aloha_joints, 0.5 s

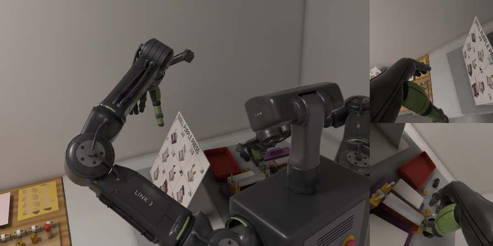R joints 103 62 -104 130 -128 89 -100, 440 -283 148, -1 -20 -98, 97 -24 4, 19, tips 15 23 125, 15 71 125, 6 44 74, -10 40 66, -22 39 60. L joints 134 32 -86 90 96 -98 59, 456 117 469, 0 0 -100, -100 0 0, 96, tips 15 12 123, 21 -106 124, 4 -106 125, -13 -107 122, -28 -104 102. Torso joints 438. Base. Camera -400 550 912, 75 -48 -45, -57 -82 -8
[2.343, 0.560, -1.505, 1.574, 1.679, -1.703, 1.023, 1.00, 0.015, 0.012, 0.123, 0.021, -0.106, 0.124, 0.004, -0.106, 0.125, -0.013, -0.107, 0.122, -0.028, -0.104, 0.102, 1.793, 1.088, -1.817, 2.267, -2.233, 1.550, -1.750, 0.20, 0.015, 0.023, 0.125, 0.015, 0.071, 0.125, 0.006, 0.044, 0.074, -0.010, 0.040, 0.066, -0.022, 0.039, 0.060, 0.438, 0.000, 0.000, 0.000]

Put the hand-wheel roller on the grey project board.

[2.343, 0.561, -1.505, 1.574, 1.679, -1.703, 1.023, 1.00, 0.015, 0.012, 0.123, 0.021, -0.106, 0.124, 0.004, -0.106, 0.125, -0.013, -0.107, 0.122, -0.028, -0.104, 0.102, 1.658, 1.069, -1.882, 2.252, -2.397, 1.485, -1.662, 0.14, 0.015, 0.030, 0.125, 0.015, 0.065, 0.125, 0.006, 0.044, 0.074, -0.010, 0.040, 0.066, -0.021, 0.039, 0.059, 0.438, 0.000, 0.000, 0.000]
